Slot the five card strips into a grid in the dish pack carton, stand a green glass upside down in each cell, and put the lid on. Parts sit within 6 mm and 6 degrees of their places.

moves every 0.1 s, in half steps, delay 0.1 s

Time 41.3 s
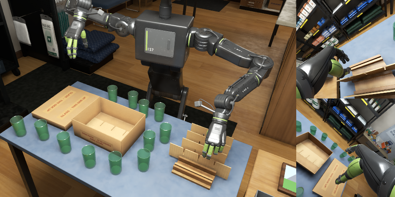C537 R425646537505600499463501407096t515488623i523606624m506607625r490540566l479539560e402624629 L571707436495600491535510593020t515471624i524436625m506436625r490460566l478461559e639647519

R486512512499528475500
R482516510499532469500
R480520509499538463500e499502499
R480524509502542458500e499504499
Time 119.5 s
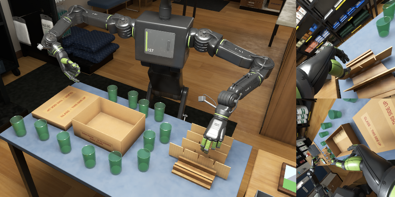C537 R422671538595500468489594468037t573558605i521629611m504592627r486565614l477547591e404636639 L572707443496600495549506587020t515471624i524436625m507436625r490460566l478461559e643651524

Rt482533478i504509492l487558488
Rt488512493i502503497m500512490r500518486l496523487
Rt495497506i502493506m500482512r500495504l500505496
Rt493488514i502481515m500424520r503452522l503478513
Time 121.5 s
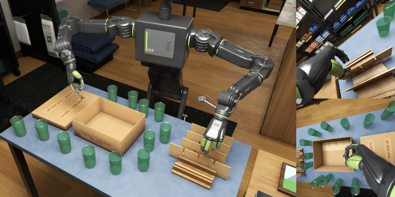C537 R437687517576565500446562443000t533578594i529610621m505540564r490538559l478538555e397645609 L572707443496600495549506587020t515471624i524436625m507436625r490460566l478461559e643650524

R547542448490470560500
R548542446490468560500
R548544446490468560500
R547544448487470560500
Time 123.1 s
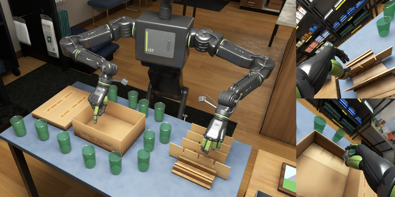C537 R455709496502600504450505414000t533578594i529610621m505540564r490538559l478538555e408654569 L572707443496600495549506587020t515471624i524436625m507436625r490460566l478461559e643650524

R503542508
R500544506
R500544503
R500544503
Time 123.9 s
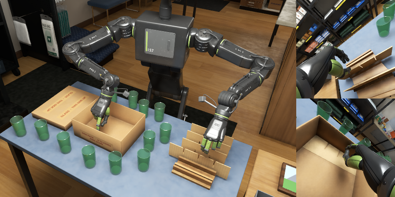C537 R456727496503600505450505414000t533578594i529610621m505540564r490538559l478538555e410663569 L572707443496600495549506587020t515471624i524436625m507436625r490460566l478461559e643650524

R500544506
R499538504
R500530506
R500518503
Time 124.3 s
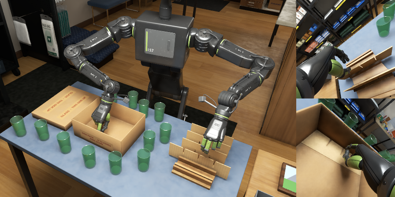C537 R456736497503600505450505414000t533578594i529610621m505540564r490538559l478538555e412667570 L572707443496600495549506587020t515471624i524436625m507436625r490460566l478461559e643650524

hold
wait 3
R499502504
R497500503
hold
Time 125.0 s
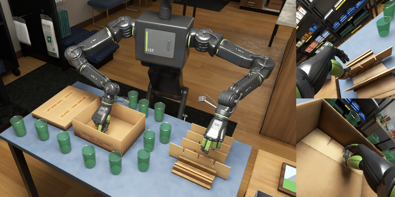C537 R456737496503600505450505414000t533578594i529610621m505540564r490538559l478538555e412667570 L572707443496600495549506587020t515471624i524436625m507436625r490460566l478461559e643650524

hold
hold
R497504503
R497504500
R496506496
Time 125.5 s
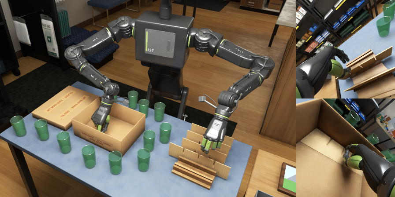C537 R456737496503600505450505414000t533578594i529610621m505540564r490538559l478538555e412667570 L572707443496600495549506587020t515471624i524436625m507436625r490460566l478461559e643650524

R497508494
R497508497
R499508499
R499508501
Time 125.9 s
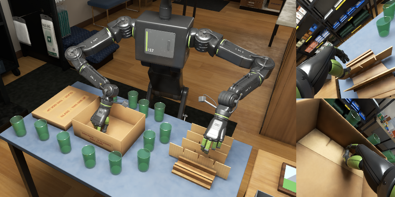C537 R455739494503600505450505414000t533578594i529610621m505540564r490538559l478538555e412668569 L572707443496600495549506587020t515471624i524436625m507436625r490460566l478461559e643650524

R500508503
hold
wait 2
R500502506
R500504506
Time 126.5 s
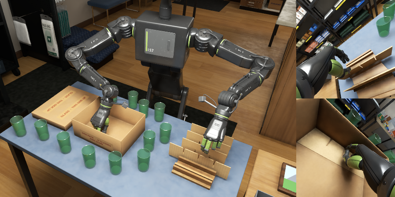C537 R455739494503600505450505414000t533578594i529610621m505540564r490538559l478538555e413668569 L572707443496600495549506587020t515471624i524436625m507436625r490460566l478461559e643650524

R499506504
R500506503
R500506503
R499506504
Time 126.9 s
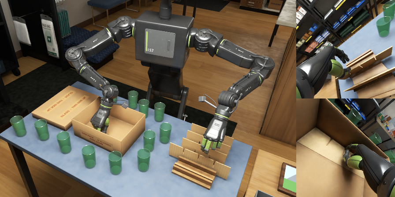C537 R455740494503600505450505414000t533578594i529610621m505540564r490538559l478538555e413669569 L572707443496600495549506587020t515471624i524436625m507436625r490460566l478461559e643650524

R499506504
hold
R500506506
R503506508
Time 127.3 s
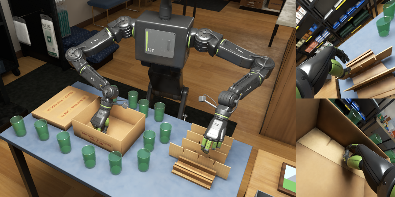C537 R455740494503600504450505414000t533578594i529610621m505540564r490538559l478538555e413669569 L572707443496600495549506587020t515471624i524436625m507436625r490460566l478461559e643650524

R503506511
R505506515i500500501
R508506518i500499501
R508506518i500497502
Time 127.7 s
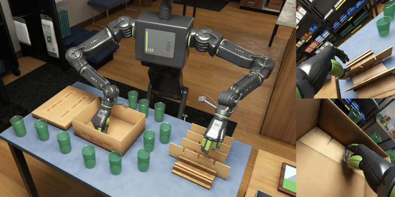C537 R456741495503600504450505414000t533578594i529614620m505540564r490538559l478538555e413669570 L572707443496600495549506587020t515471624i524436625m507436625r490460566l478461559e643650524

R508506518i500497501
R508508518
R508508518i500496501
R508506518i500494502
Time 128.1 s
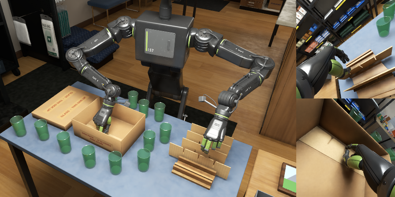C537 R457741498503600503450504414000t533578594i529615619m505540564r490538559l478538555e413670571 L572707443496600495549506587020t515471624i524436625m507436625r490460566l478461559e643650524

R506508520i499493503
R506508520i499492503
R508508518i499491503
R505508515i499491503
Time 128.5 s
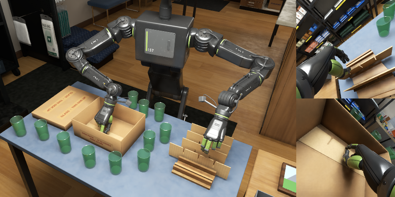C537 R459741501502600503450504414000t533578594i529612620m505540564r490538559l478538555e412671571 L572707443496600495549506587020t515471624i524436625m507436625r490460566l478461559e643650524

R503510514i499491503
hold
Ri500491503
Ri500490504
hold
R500494506503500500500i499489504
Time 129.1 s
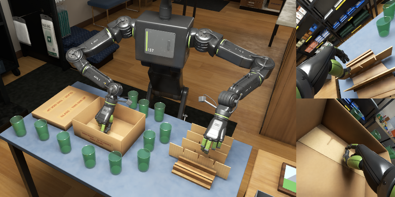C537 R459741501502600503449503414000t533578594i529612621m505540564r490538559l478538555e412671572 L572707443496600495549506587020t515471624i524436625m507436625r490460566l478461559e643650524

R502484507504500498500
R500464506i499493502
R500440506503500500500i500504498
R500424506i501508497 L500500506
